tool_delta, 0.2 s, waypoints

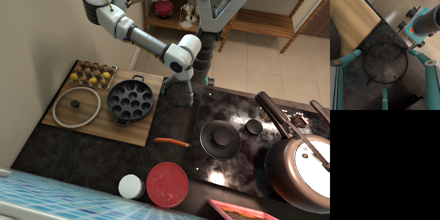R 94 738 483, -1 100 0, 100 1 5, 166, tips 0 -90 199, 77 45 200, -78 45 200. Base. Camera 759, 2 89 46, 100 -2 0

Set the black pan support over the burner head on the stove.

R500500512499499500491t500506501i497498500m504498500 B500500500
